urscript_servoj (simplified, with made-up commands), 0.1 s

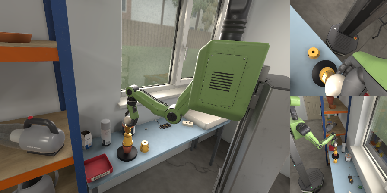R joints 21 -2 89 -111 -164, 526 -169 298, 58 -13 -80, -77 23 -59, 53, tips 15 12 125, 22 80 125, 4 80 126, -13 79 122. Torso joints 937. Base. Camera 55 555 812, 42 -83 -36, -88 -47 7
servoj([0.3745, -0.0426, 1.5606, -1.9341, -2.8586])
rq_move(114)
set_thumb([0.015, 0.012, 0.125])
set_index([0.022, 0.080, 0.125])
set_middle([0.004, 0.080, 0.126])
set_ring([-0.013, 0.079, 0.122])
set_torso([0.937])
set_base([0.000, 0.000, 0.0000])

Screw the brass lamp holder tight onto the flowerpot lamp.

servoj([0.3993, -0.0566, 1.5208, -1.9194, -2.5889])
rq_move(154)
set_thumb([0.015, 0.015, 0.124])
set_index([0.021, 0.078, 0.125])
set_ring([-0.013, 0.074, 0.122])
set_base([0.000, 0.000, 0.0001])
